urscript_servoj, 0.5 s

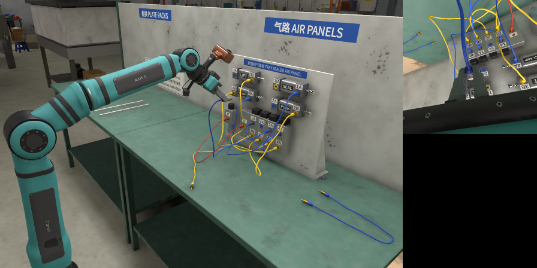R joints -20 -3 82 -12 57 16, 729 207 1223, 70 8 -71, -11 99 0, 12. Base. Camera 318 -902 1597, 25 88 -41, 96 -28 0
servoj([-0.3557, -0.0553, 1.4370, -0.2074, 0.9954, 0.2827])
rq_move(227)
set_base([0.000, 0.000, 0.0000])

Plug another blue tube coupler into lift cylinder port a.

servoj([-0.5409, 0.0567, 1.2183, -0.2164, 1.1058, 0.2962])
rq_move(255)
set_base([0.000, 0.000, -0.0002])
